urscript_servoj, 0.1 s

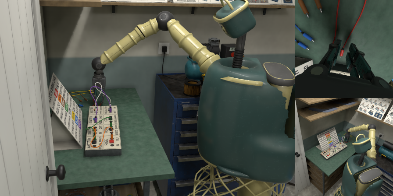R joints 130 29 21 89 -44 -53 95, 828 -330 51, 0 1 -100, -96 -29 0, 26. Torso joints 594. Base. Camera 211 1372 813, 16 -91 -38, -98 -19 4
servoj([2.2605, 0.4992, 0.3660, 1.5495, -0.7658, -0.9272, 1.6645])
rq_move(196)
set_torso([0.594])
set_base([0.000, 0.000, 0.0000])

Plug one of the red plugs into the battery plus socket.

servoj([2.2286, 0.5010, 0.3687, 1.5479, -0.7819, -0.8993, 1.6462])
set_torso([0.596])
